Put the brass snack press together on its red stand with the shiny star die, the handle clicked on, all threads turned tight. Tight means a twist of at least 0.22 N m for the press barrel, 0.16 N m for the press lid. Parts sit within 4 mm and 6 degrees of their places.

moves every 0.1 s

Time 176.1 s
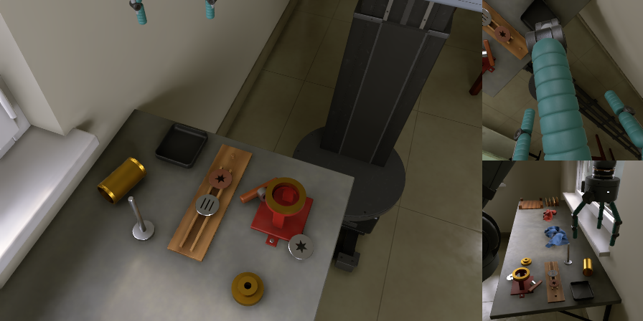C554 R468619427500600500407500537128e522524439

hold
B505500500
B518500500
B534500500
B545500500
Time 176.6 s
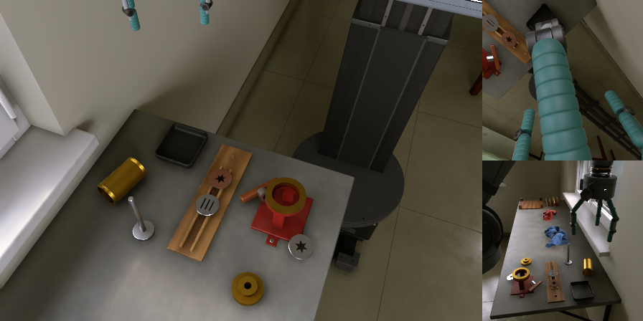C554 R465619419500600500407500538128e520524433

B547500500
B538500499
B521500499
hold
hold
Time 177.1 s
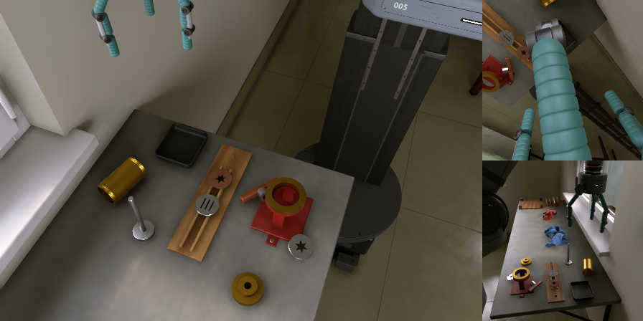C554 R460619406500600501407500538128e513524418

hold
hold
hold
hold
hold
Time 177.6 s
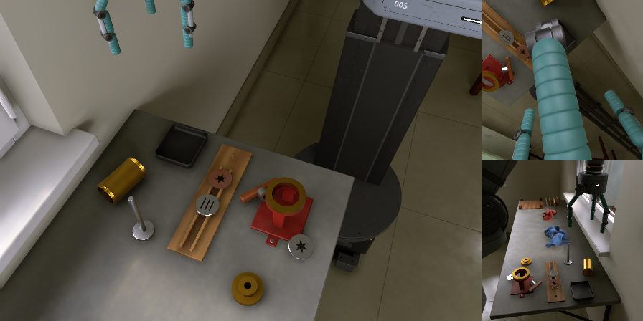C554 R460619406500600500407500538128e514524418

hold
hold
hold
R500503500e500503500
R500509500e500509500
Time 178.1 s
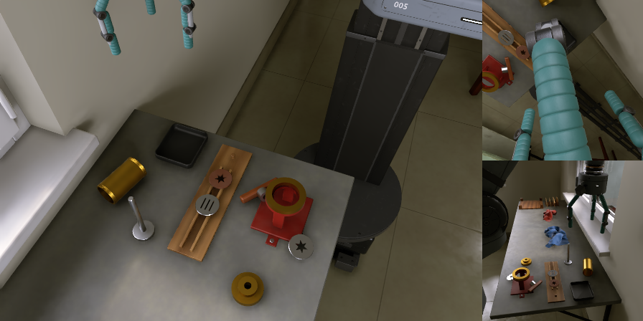C554 R460619406500600500407500538128e514524418

R500516500e500516500
R500522500e500520500
R500526500e499522499
R500524500e499521500
R500521500e500520500
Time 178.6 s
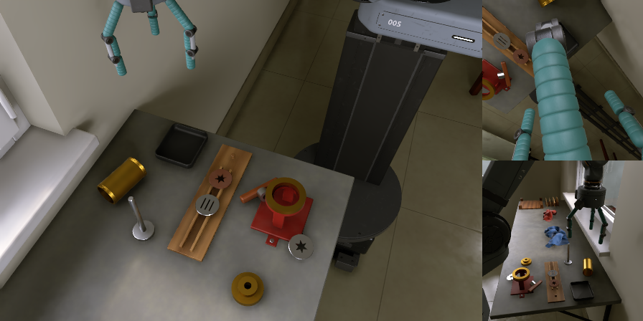C554 R460631406500600500407500538128e513534418

R500520500e501520500
R500520500e500521500
R500520500e500521500
R500520501e500521500
R500520500e500521500
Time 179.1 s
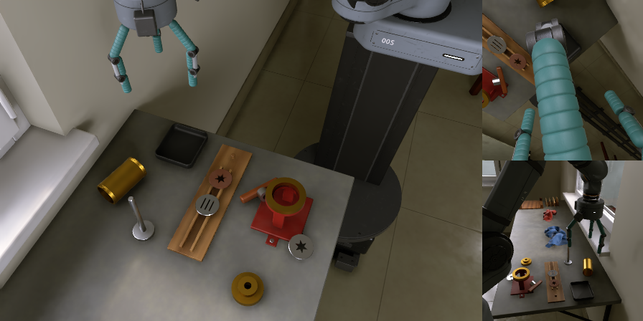C554 R460643406500600500407500538128e513546418

R500521500e500521500
R500521500e500521500
R500521500e500521500
R500520500e500521500
R500518500e501520501
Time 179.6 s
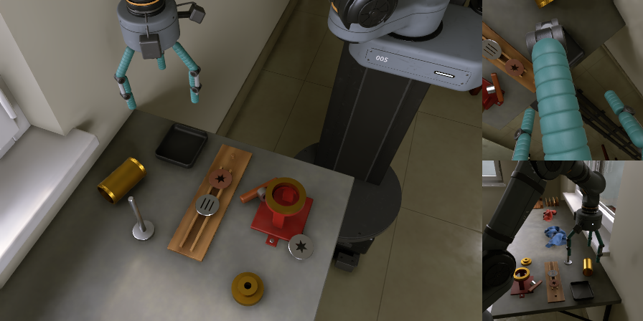C554 R460654406500600500407500538128e513557418

R500514500e502518501
R500507500e502511500
hold
R500500500
hold
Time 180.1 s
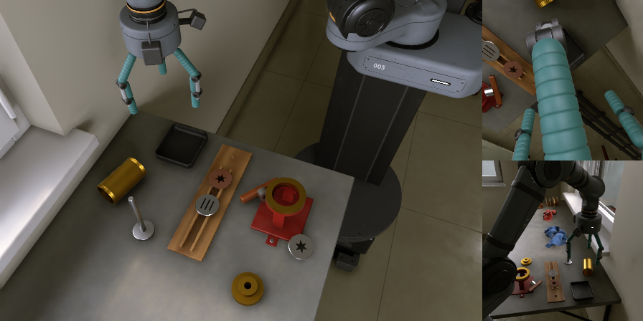C554 R460657406500600500407500538128e514562418

hold
R502501498500501500460
R512503490501504500460
R524505479502508501460
R536507468502511502500
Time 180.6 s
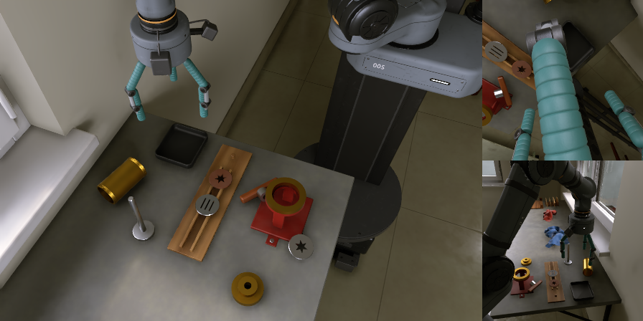C554 R465658402499600501410499543128e517560415

R542508463503514502500
R545509462503515501460
R545510461503515501460
R546510461502515502460
R546509461502515502464
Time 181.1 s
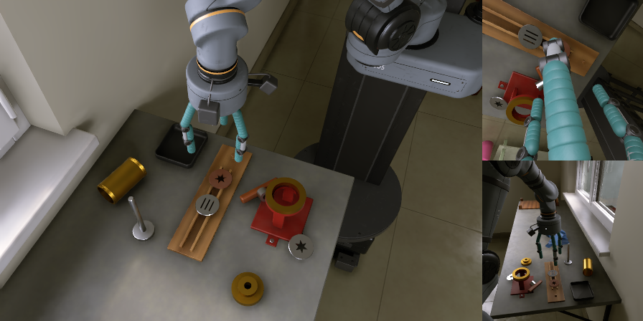C554 R491664379496600507427492568089e534557400

R545509461502515502500
R545510461502515503500
R546510461502515503500
R545509461502515503500
R544512461501516503500
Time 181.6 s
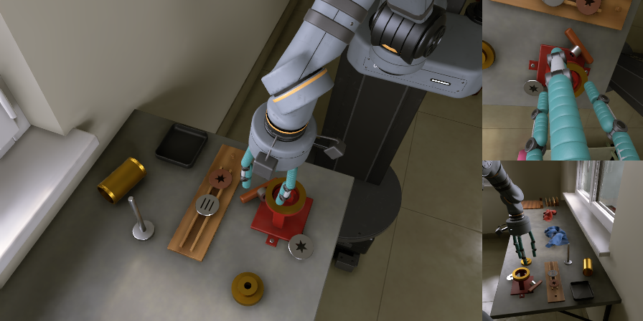C554 R515669358493599513449486585066e549558384

R542517462501516503500
R539528467501515503500
R533538472501515503500
R522543481501514503500
R512543489500512503500
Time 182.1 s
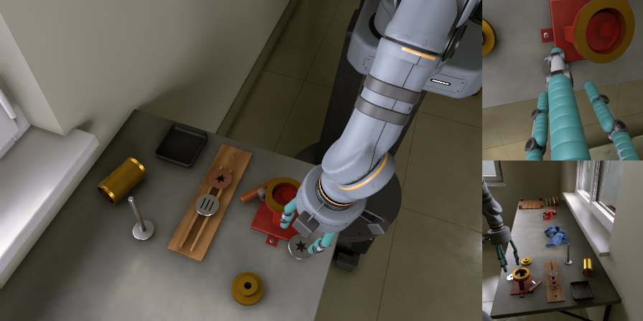C554 R532687343491598518475480595066e558568365

R505535496500508503500
R501524499499505502500
R500512500
R499504501
R499500501500500500500
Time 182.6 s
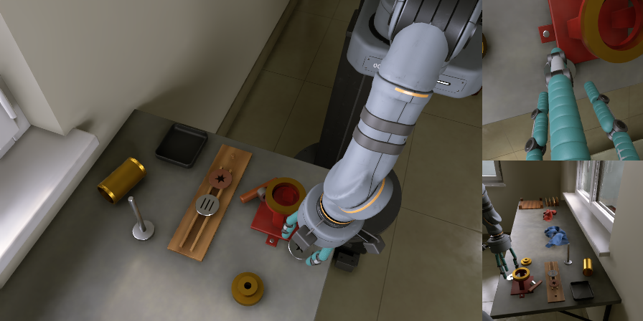C554 R532696343490598518481480596066e557576359

R500500500
hold
R500501500500502500496
R499503499499513503500
R499506499497526505500
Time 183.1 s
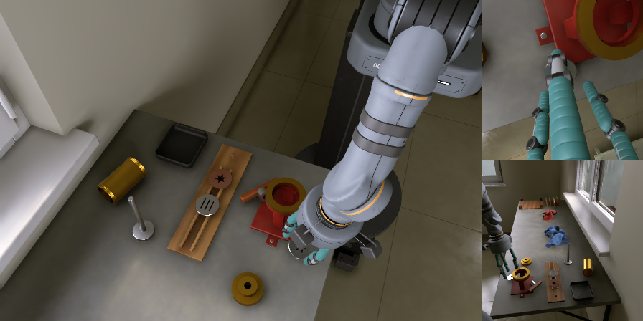C554 R532697342490598519495481598062e557576358

R500508498497532507500
R500510499497532507500
R499512500497529506500
R498512501497525505500
R498507501498515503500
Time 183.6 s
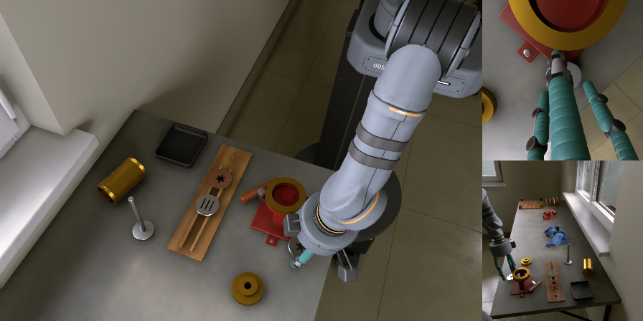C554 R532702342490598519544487589062e557581356

R500503501499506502500
R500501501500501501500
hold
R500501500500499499480
hold
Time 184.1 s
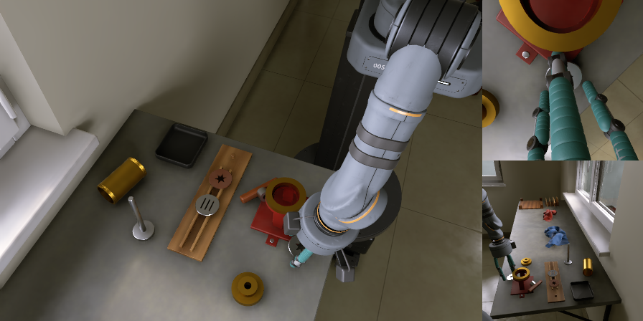C554 R531702342489598518548489587058e558581356

R501501501501500500500
hold
hold
hold
R500498500
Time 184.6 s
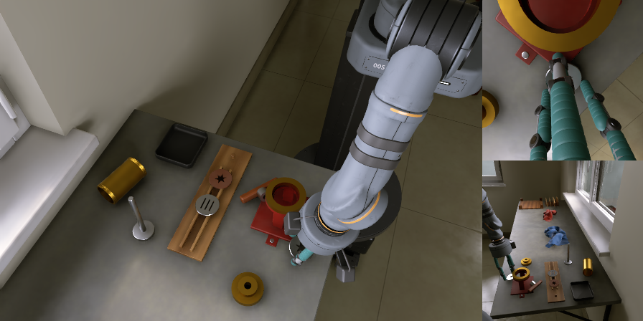C554 R532702342489598519549489587052e558581356

R502486497
R503470494
R505455493500496499500
R503449495499489497500
R496459510498474493500
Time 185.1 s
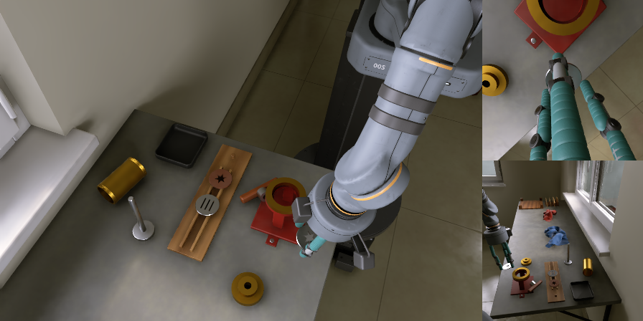C554 R533683340489598516537489592052e563570362

R487474529498460489500
R481483540497454489500
R481486541496454490500
R483489538495457492500
R486493532495462494500
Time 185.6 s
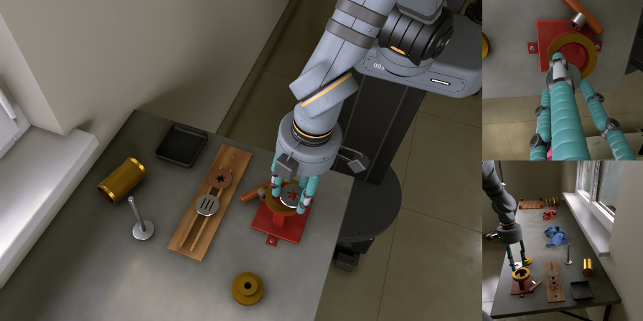C554 R524675360498600502458497591052e554557383

R490503521497473497500
R495511510499484498500
R499510503500492499500
R500504500
hold
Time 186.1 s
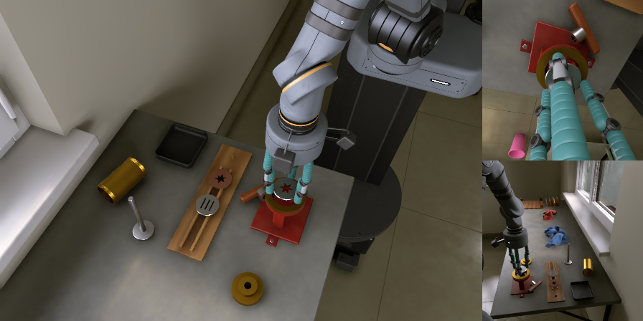C554 R523678364500600500439500579052e549556388

hold
R501504500
R501509500
R501510500
R500509500
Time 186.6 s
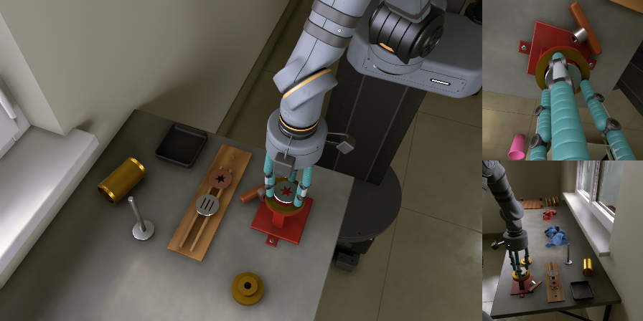C554 R523681364500600500439500579052e547558386

R500505500
hold
hold
R500500500500500500532
hold
hold
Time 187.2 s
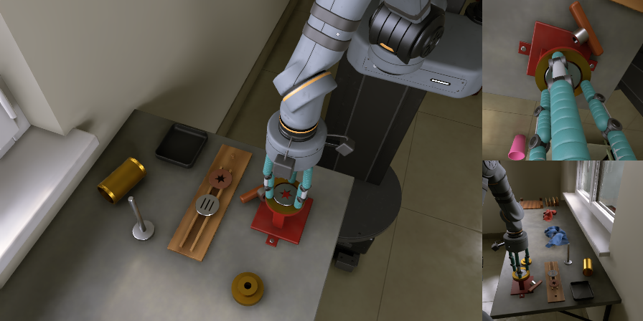C554 R523682364500600500439500579058e547558385

hold
hold
hold
hold
hold
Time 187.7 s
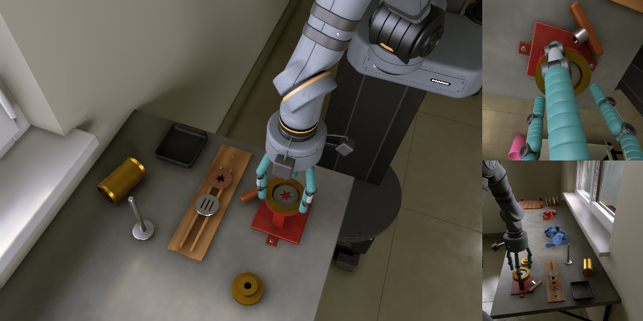C554 R523682364500600500439500579084e547558385

R499498501
R495487503500504501500
R488478506500508502500
R471483515500514503500
R454495524500520503500
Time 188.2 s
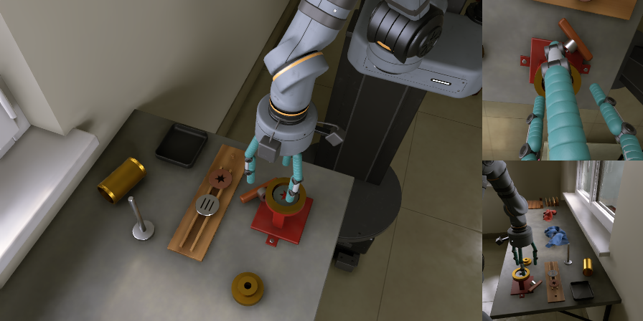C554 R514675369497600500452498588084e548556390

R445503529500523503500
R444503529500524504500
R443502525499523505500
R442502520499523506500
R439503514499523506500
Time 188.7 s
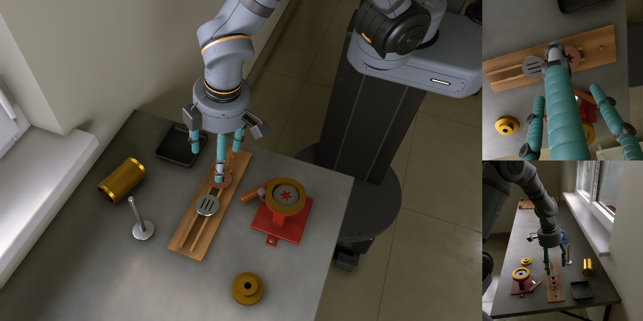C554 R487677381491600501490498599084e531561397

R438502508498523506500
R438502501498523506500
R438502494497522506500
R438502488497522506500
R439502485497522506500
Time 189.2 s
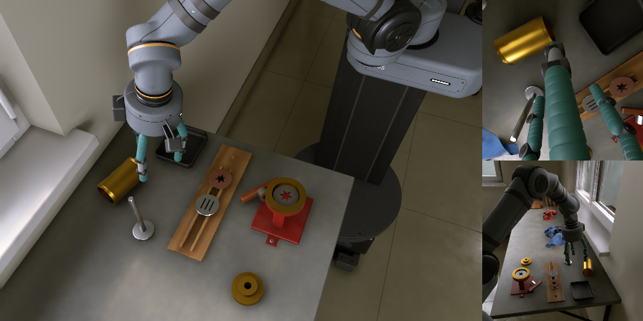C554 R451678381483598504536503593084e513574397

R445502485496520506500
R453503486496517505500
R468509490497513504500
R483514494498508503500
R494510496
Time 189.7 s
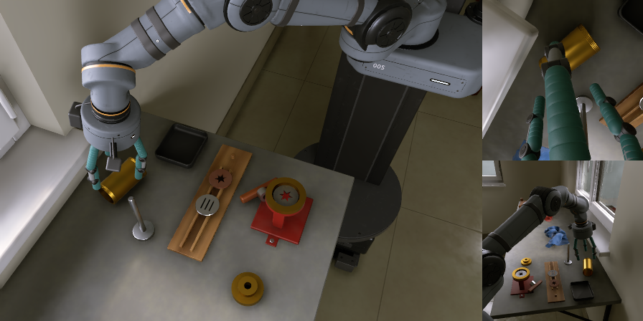C554 R433682377479598504558509581084e501591395

R499503497499501502500
R500500499
hold
R499501499
R498510499
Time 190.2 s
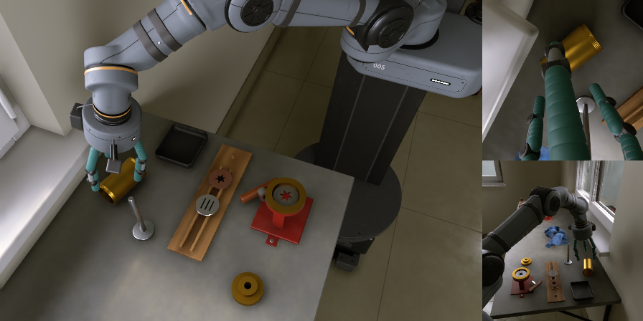C554 R432683377477597504558511580084e501591394

R496519501
R494525501501500500500
R493526501
R494523501500500500500
R495518502
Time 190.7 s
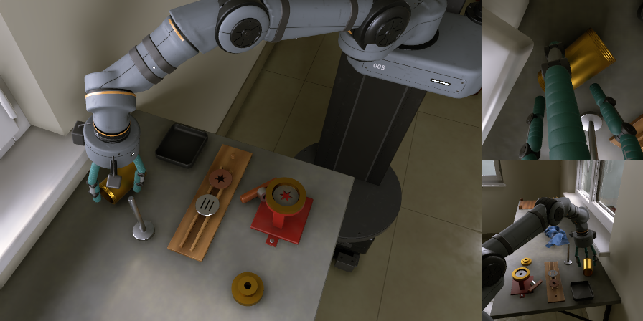C554 R430695377478597505559509580084e497601394

R497509500500500500500
R500503500
R500500500
hold
R499500500500500500470
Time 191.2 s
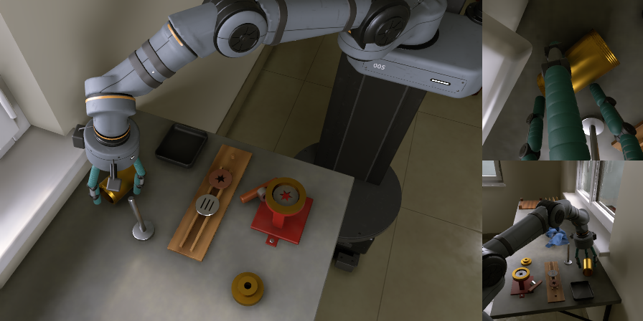C554 R429697377478597505559509580084e497604394

R500501500
R500503501
hold
hold
hold
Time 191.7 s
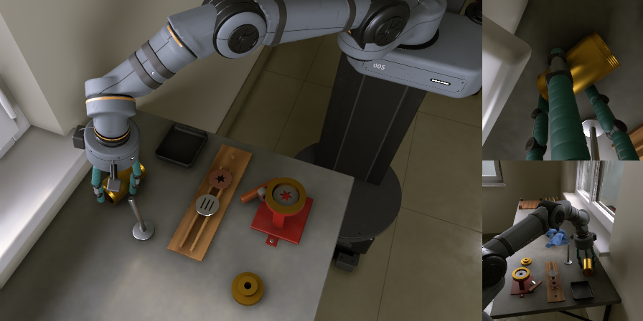C554 R429698378478597505559509580065e496604394

R502498499499499499500
R508487498496495495500
R518475498491489490500
R537470496484482485500
R555473494479477482500
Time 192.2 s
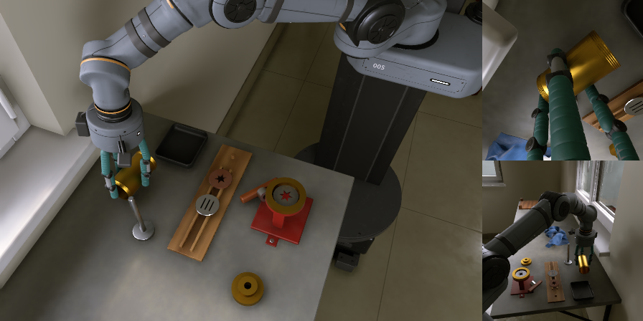C554 R440689376495599485544515589065e496594401

R564474492475475482500
R565474491473475483500
R565474491470475485500
R565473492468476486500
R564472492466478488500
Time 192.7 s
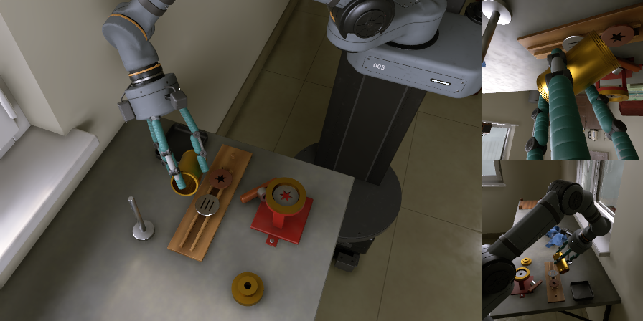C554 R475676371534576444512555582065e495583418

R564471492465481490500
R564472492463483492500
R563471493462485493500
R562471493461488494500
R560473494461491495500
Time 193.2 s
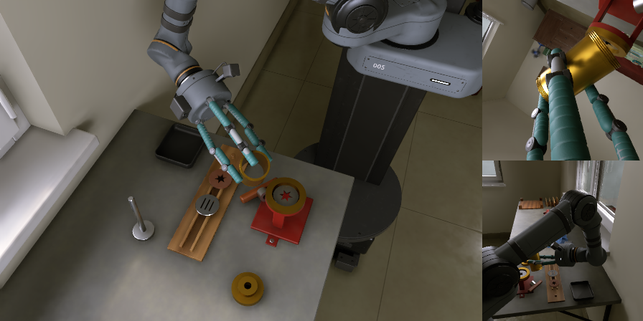C554 R508662367558523422503595530065e489589426

R551484495465494496500
R538498497472497497500
R522509499481498497500
R509512500489499498500
R502508500
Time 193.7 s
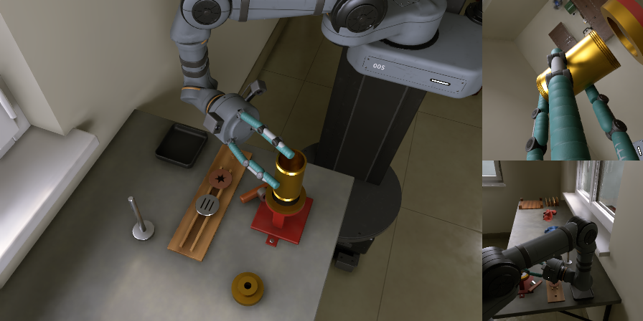C554 R521663366561489422507599492065e483612424

R501503500499500501500
hold
R500499500
hold
hold
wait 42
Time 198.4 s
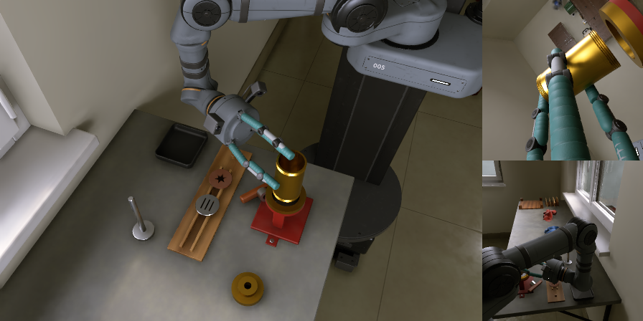C554 R522664366561490422506600492065e483613424

R500504501
R500508501
R500510501
R500509500
R501506500
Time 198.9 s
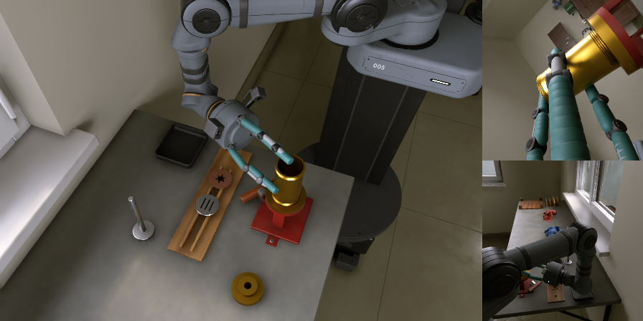C554 R521668366562490422506599492065e483617424

hold
hold
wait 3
R500500500
R500502500
hold
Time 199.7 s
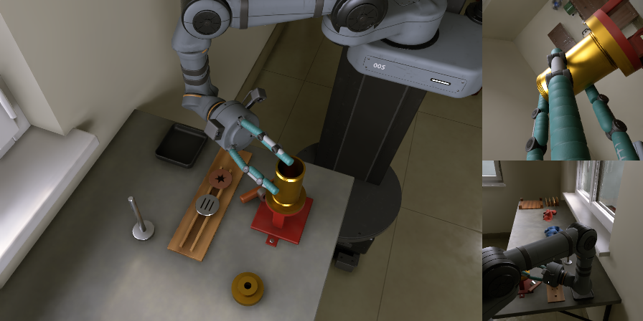C554 R522669366561490422506599492065e483618424

hold
hold
hold
hold
hold
hold
hold
hold
R500502500500500500500
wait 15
R500501500500500500514
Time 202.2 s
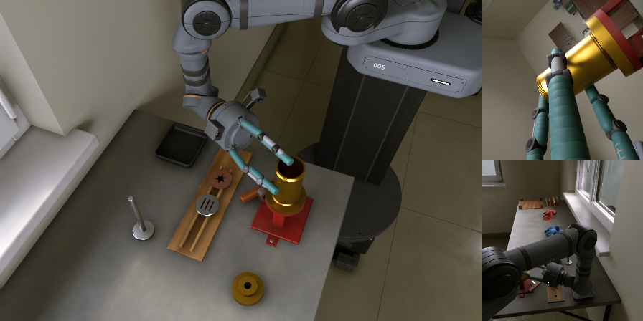C554 R522669366561489422506599491064e483618424

R500500500501500501500
R501499499505499504500
R501497499510499508500
R502496498516497513500
R502496497521494518500
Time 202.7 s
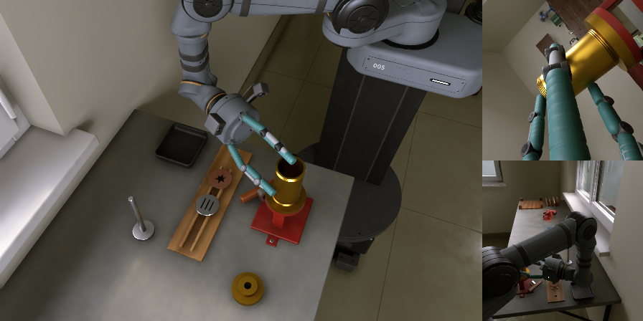C554 R522668366562502422498600502079e485604423

R503496496522490520500
R503497497521487521500
R503499498519484522500
R502499499518482522500
R501499499516479523500
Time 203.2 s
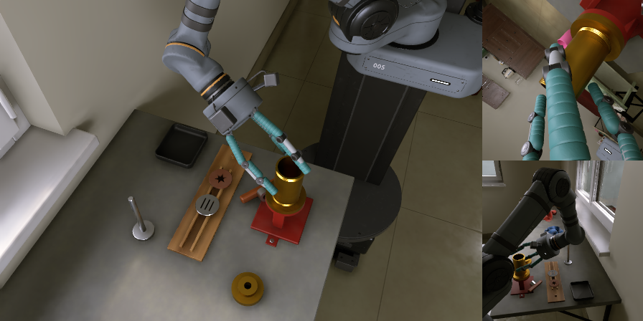C554 R523666364565558452453581534079e505573409

R501499499514476525500
R501500499512473526500
R501500500509470527500
R500500501505466528500
R500499501502463529500
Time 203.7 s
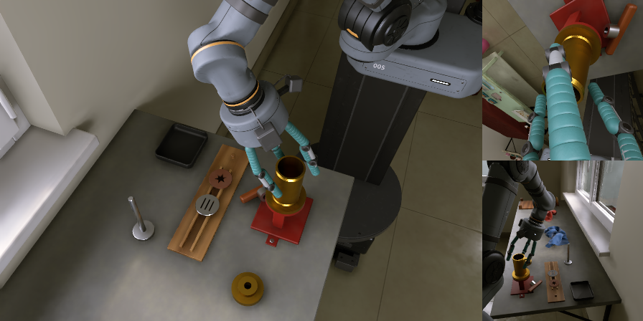C554 R523666364540592494409540509079e530560395

R500498501499464527500
R500498500497467523500
R499499501496472517500
R499500500496479512500
R499500500497488506500
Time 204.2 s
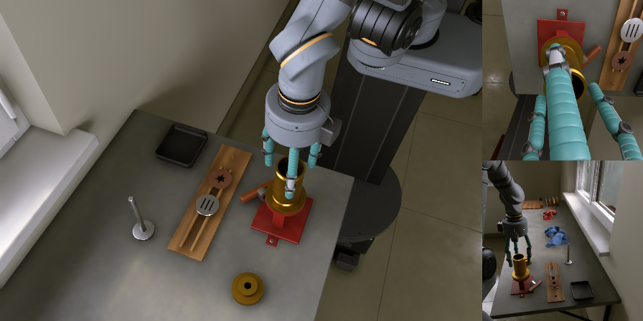C554 R523665364504600501409504459079e550552397

R500500500499496502500
hold
hold
hold
hold
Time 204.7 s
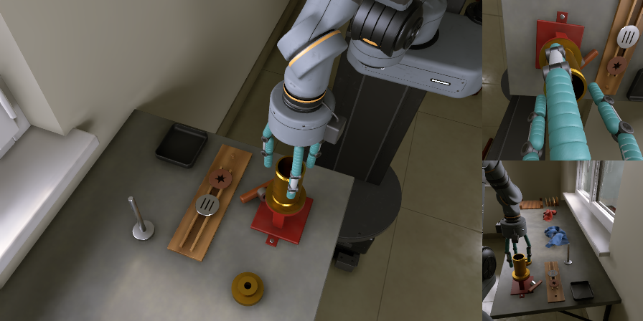C554 R523665364500600500412500452079e551551397

R500500501500500500465
hold
R500500500
hold
hold
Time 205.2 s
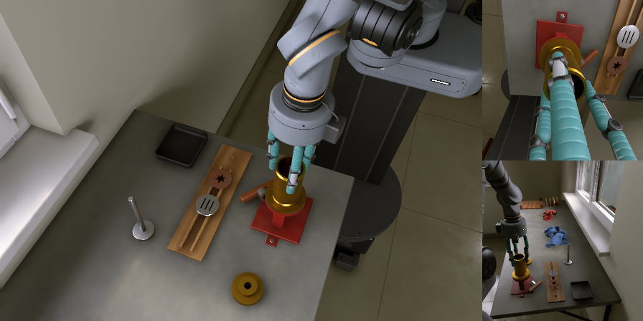C554 R523665364500600500412500452055e551551397

R500500500500504500500
R500500500500523500500
R500500500500544500500
R500500500500554500500
R500500500500555499500
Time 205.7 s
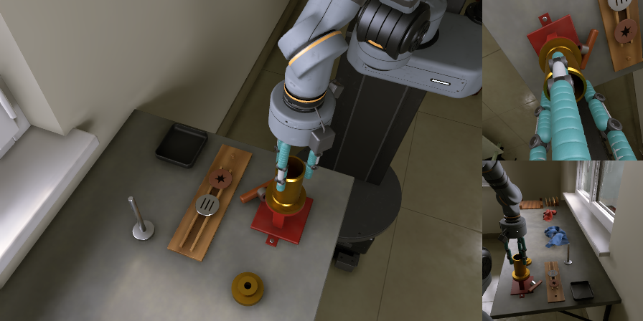C554 R523665364500600500400500504054e553551396

R500500500500555499500
R500500500500556499500
R500500500500556499500
R500500500500556499500
R500500500500556499500
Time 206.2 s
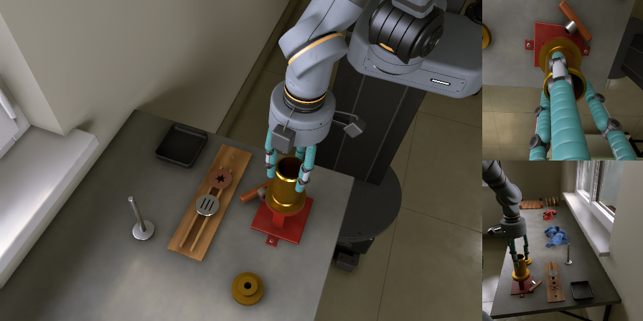C554 R523665364499600500462500593054e556552394

R500500500500556499500
R500500500500556499500
R500500500500556499500
R500500500499555499500
R500500500499555500500
